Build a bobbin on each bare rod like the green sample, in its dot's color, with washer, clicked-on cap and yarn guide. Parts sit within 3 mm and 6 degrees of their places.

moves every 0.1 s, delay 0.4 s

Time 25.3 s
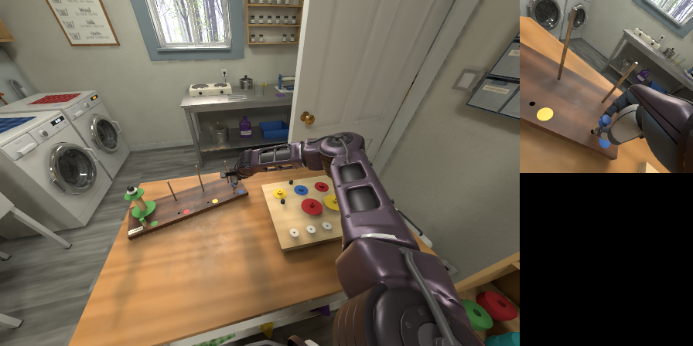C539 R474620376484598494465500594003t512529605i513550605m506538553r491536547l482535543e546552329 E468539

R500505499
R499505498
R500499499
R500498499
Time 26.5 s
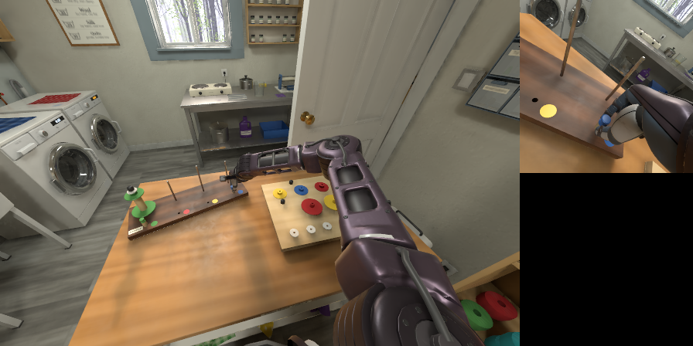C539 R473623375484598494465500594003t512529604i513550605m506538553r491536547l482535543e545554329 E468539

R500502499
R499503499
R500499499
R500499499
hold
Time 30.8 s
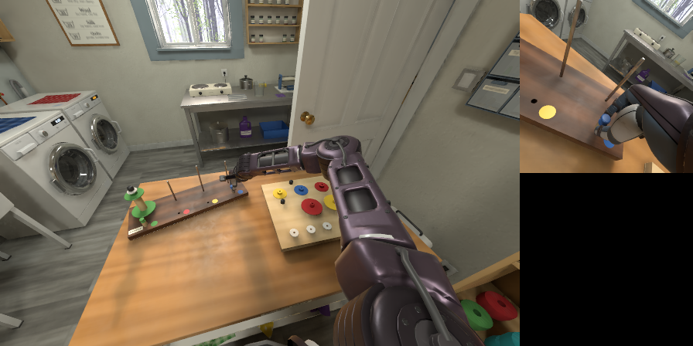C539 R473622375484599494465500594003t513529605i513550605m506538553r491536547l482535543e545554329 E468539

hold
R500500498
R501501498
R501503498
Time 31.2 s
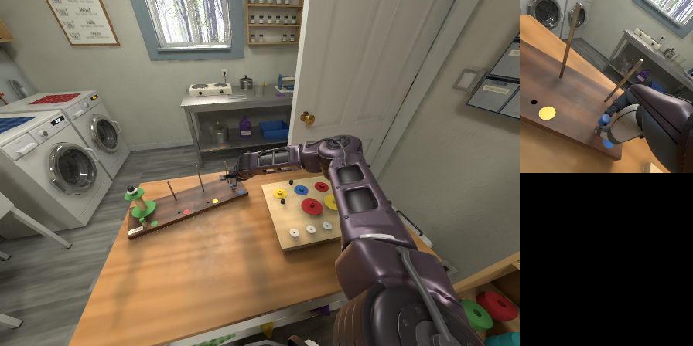C539 R473622376484599494465500594003t513529605i513550605m506538553r491536547l482535543e545554329 E468539

R501504499
R500504499
R500504499
R500504498
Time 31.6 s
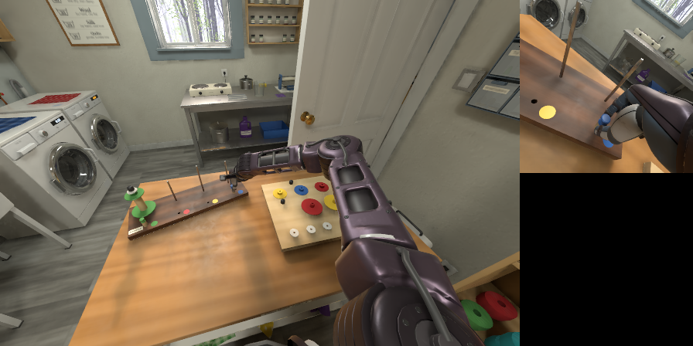C539 R473623375484599494465500594003t513529605i513550605m506538553r491536547l482535543e545554329 E468539

R500498499
R499496499
hold
hold
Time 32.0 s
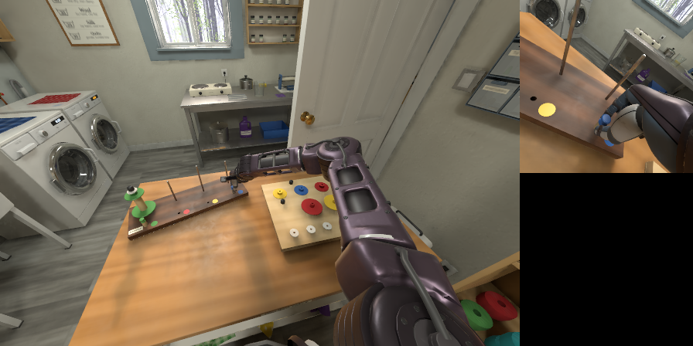C539 R473624375484598494465500594003t513529605i513550605m506538553r491536547l482535543e545555329 E468539

hold
hold
hold
R500500498499500500500
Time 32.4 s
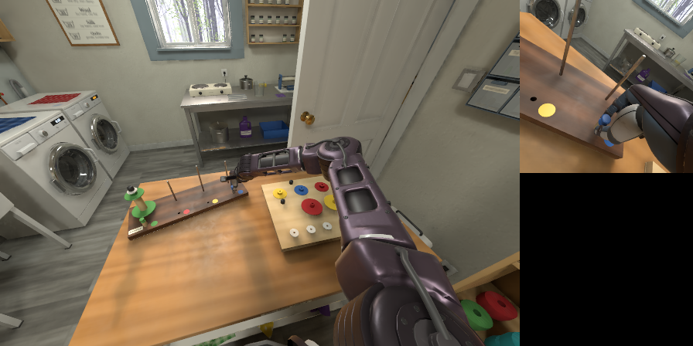C539 R473624375484599494465500594003t513529605i513550605m506538553r491536547l482535543e545555329 E468539

hold
R500501499
R500502499
hold
R499502499
R499503499
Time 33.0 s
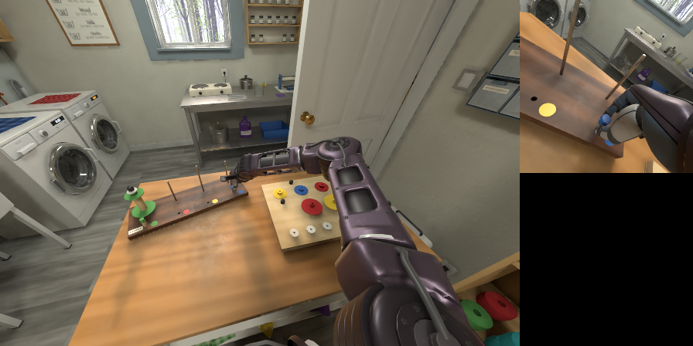C539 R473624375484598493465501594003t513529605i513550605m506538553r491536547l482535543e545555329 E468539

R499504499
R500499499
hold
R499499499
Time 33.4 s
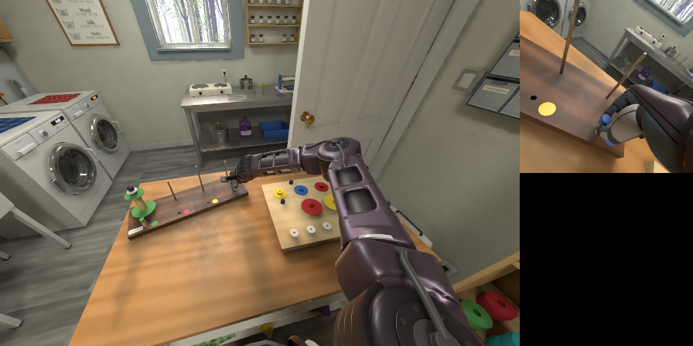C539 R473625376484598493465501594003t513529605i513550605m506538553r491536547l482535543e545555329 E468539

hold
hold
hold
Rt500511496i501490497
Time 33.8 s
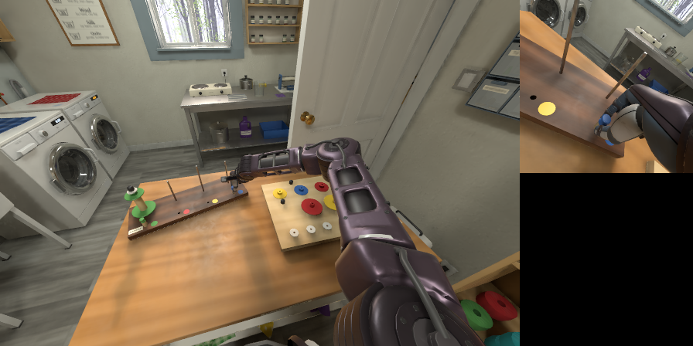C539 R474624376484598493465501594003t513529605i513550605m506538553r491536547l482535543e545555329 E468539

Rt500505499i500496499
Rt500499500i500501500
Rt500497500i500502500
Rt501496500i500503500
hold
Rt500497500i500501500m500500501r500500501l500500501
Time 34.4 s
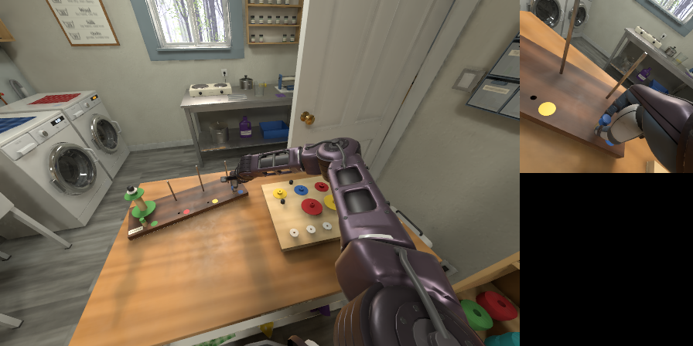C539 R473624375484598493465501594004t513529605i513551605m506538553r491536547l482535543e545555329 E468539

Rm500498503l500499503
Rt500497500i500503500m500497505r500498505l501498504
R501491498t500497500m500499504r500499503l500499503
R504480498501501500500m500500503r500497504
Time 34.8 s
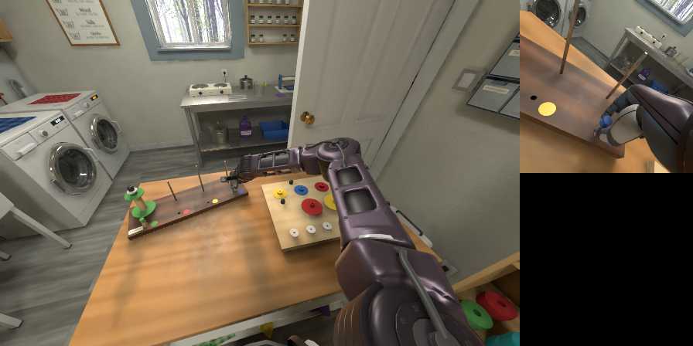C539 R473624375484598493465501594009t514525605i513554605m506538553r491536547l482535543e545555329 E468539

R517471498501505500500m500500502r500498503l500500501
R533468498500509500500m500500502l500500502
R547475497500512500500r500500502
R555486497500514500500m500500502
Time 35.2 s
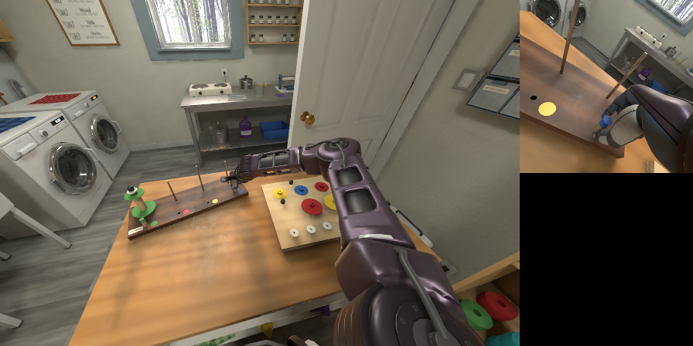C539 R474622375484598493465500594012t513522605i513556605m506536557r491535551l482534547e547554328 E468539

R558496497500515500500r500501502l501499502e543499481
R559500497500515500500m500500502e541502479
R559502497500515500500l501499500e539504477
R559502497500515499500l501500500e537506475
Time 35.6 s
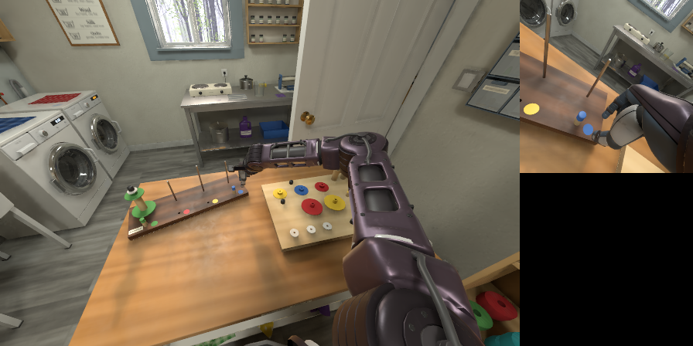C539 R485612375483598496475500597013t513521605i513557605m506536559r491533554l481534548e557550325 E468539

R558501497500515499500m500501501e534507475
R558502497499516500500e532507473
R559502497499516500500
R558502497500515500500
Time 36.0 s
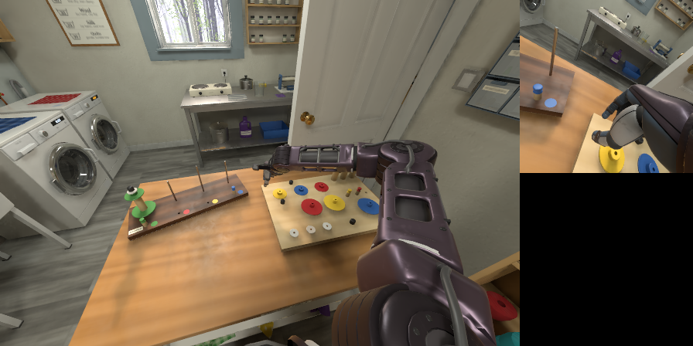C539 R512612374482598500499499600013t513521605i513557605m506536561r492533556l482533550e578552315 E468539

R558502498500515499500
R559502498500515499500
R558502498500515499500
R558502498500515500500
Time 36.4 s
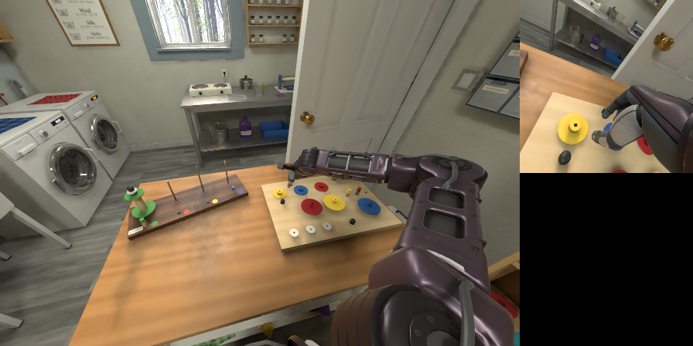C539 R535613374482598503520500598014t513521605i513557605m506537562r492533556l483533550e589555304 E468539

R557502498500515500500e512508478
R557502497500515500500
R557502498500516499500
R557502498500516499500
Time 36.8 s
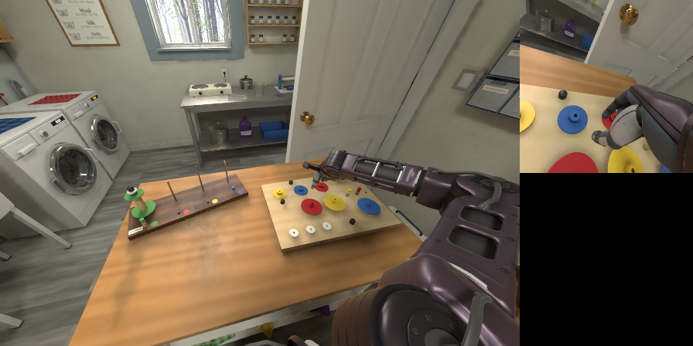C539 R559614373484598507540500592014t513521605i513557605m506537562r492533556l483533550e597557293 E468539

R555502498500515499500
R551503498500513500500
R539504499500510500500
R527505499500507499500
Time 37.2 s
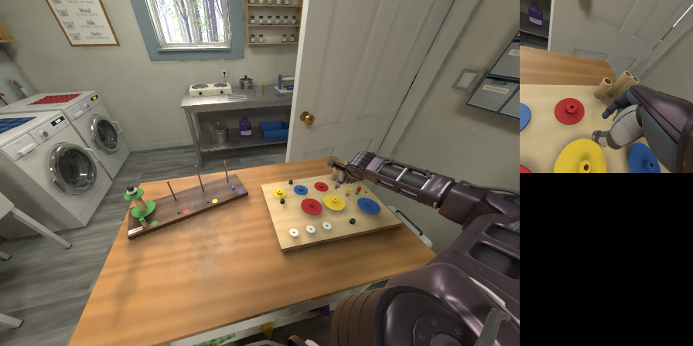C539 R583615373486598510559500581014t513521605i513557605m506537562r492533556l483533550e601559286 E468539

R514505499500505499500e499504501
R505504500
hold
R498501499
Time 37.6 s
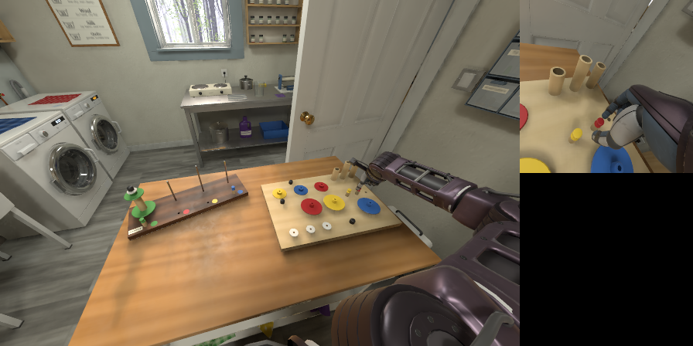C539 R602616372487598512571501570014t513521605i513557605m506537562r492533556l483533550e602559284 E468539

R498500499
hold
hold
hold
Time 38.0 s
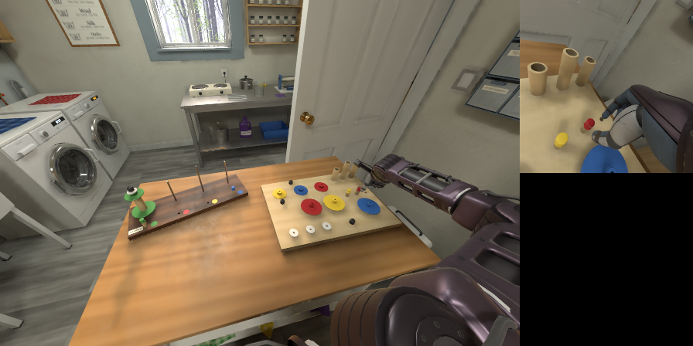C539 R605618372488599512574500568014t513521605i513557605m506537562r492533556l483533550e601560284 E468539

hold
R498499500
hold
R498500500
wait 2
R499499500
R498500501
R495504504
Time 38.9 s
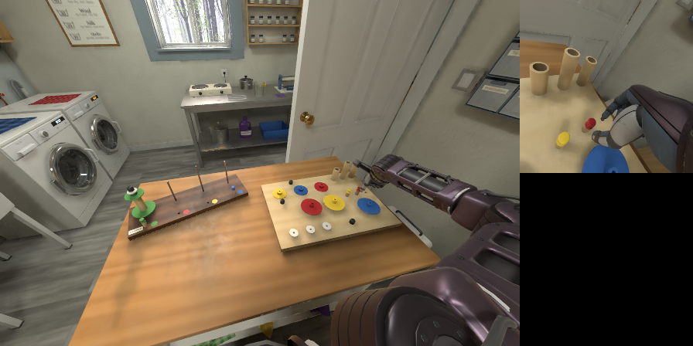C539 R604618372488599512574500568014t513521605i513557605m506537562r492533556l483533550e601560284 E468539

R493510505
R494514505
R496515503t500506500i500495500
R496513502
R497509501i500495500
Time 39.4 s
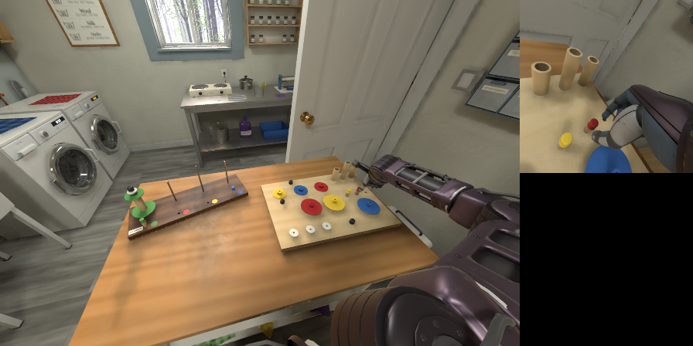C539 R603620373488599512573500568014t513521605i513557605m506537562r492533556l483533550e600559286 E468539

R498505501t499505500i500495500
Rt499505500i500495500
Rt500505500i501494500
R499500499t501504498i501495498r500500499
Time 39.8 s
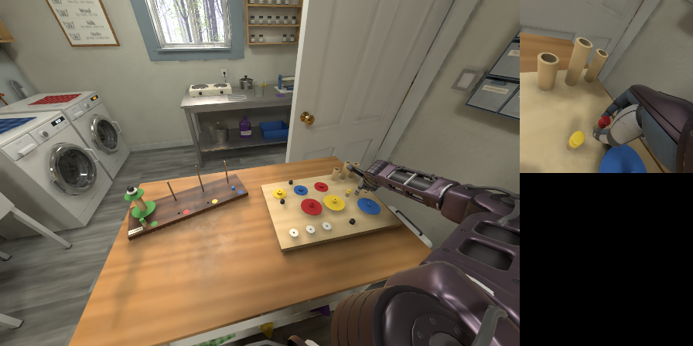C539 R602625374488599512573500568007t513526605i513553605m506537562r492533556l483533550e599559289 E468539

Rt501509497i501491497m500500498r500500498l500500498
R499501499t502513495i502488495m500500497r500500497
Rl500500498
Rt501513496i502488496m500500497r500500498l500500498
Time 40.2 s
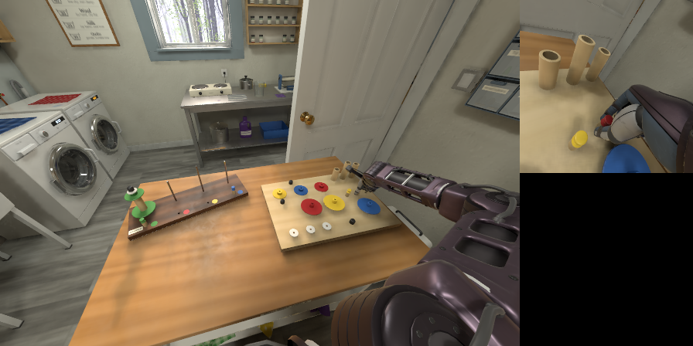C539 R602626375488599512573500568003t513528605i513550606m506537562r492533556l483533550e599559290 E468539

Rm500500497r500500498
Rr500500498l501500498
hold
Rm500500497r500500498l500501498
hold
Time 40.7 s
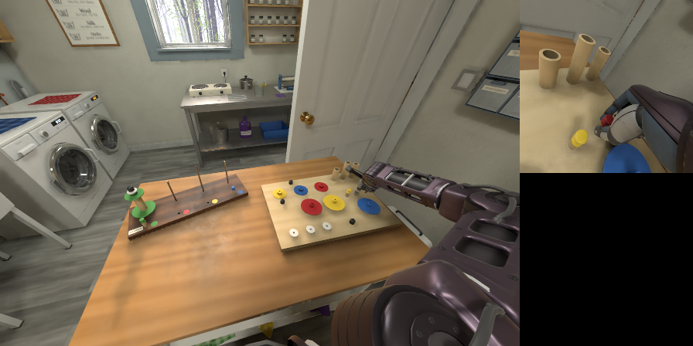C539 R602627375488599512573500568002t513529604i513550605m506537559r492533553l482533547e599559290 E468539

R499496500
R500490499m500500498r500501498l500500498
R499479499
R498471499
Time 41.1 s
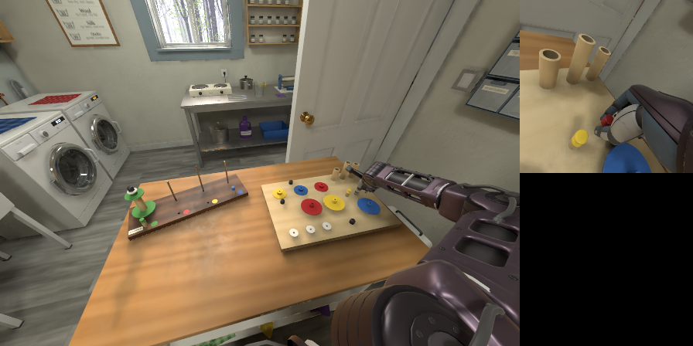C539 R602627375488599512573500568002t513529605i513550606m506537555r492533550l482534545e599559290 E468539

R488469498501498500500
R474474496500496500500m500501499r500501499l500501500
R459482494500495500500
R449490493500494500500
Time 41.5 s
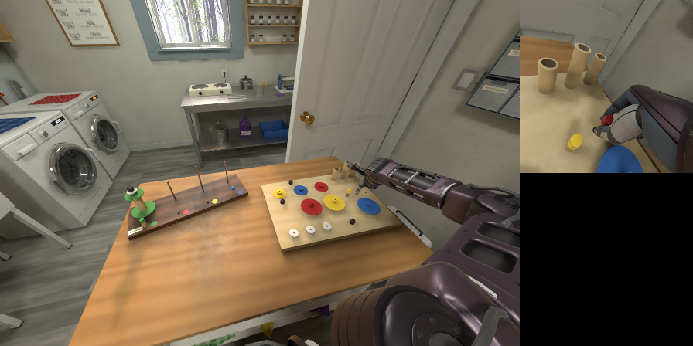C539 R601621375488599512573500568002t513529604i513550606m506537553r492534548l482534543e599559288 E468539

R443496492500493500500
R441500492500492500500e493499513
R441502492500492500500i502487495r499501499e491499516
R442502492499493500500
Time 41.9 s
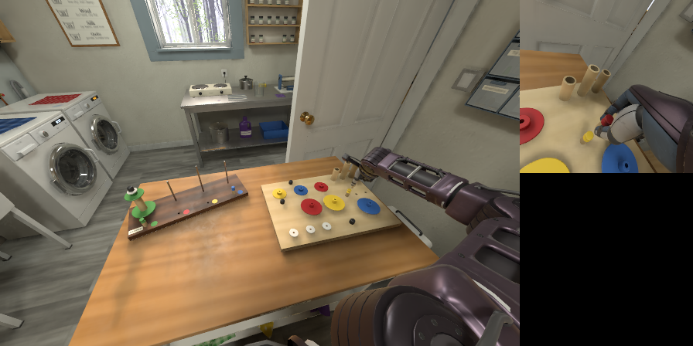C539 R588612373487598512569500572003t513529604i513550606m506538552r492535548l482535543e600558287 E468539

R442501492499493500500
R442501491500492500500
R442501491500492500500
R442502491500492500500
